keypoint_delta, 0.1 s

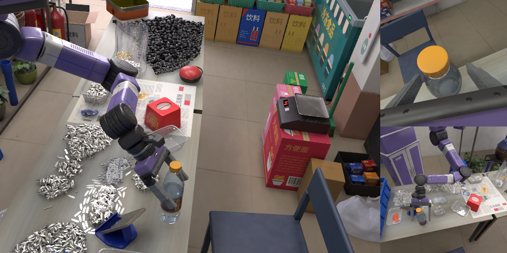R 51 816 741, 65 73 -19, -28 0 -96, 101. Camera 940, 7 62 78, 99 -11 0

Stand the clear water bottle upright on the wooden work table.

R500500500502500506498500493
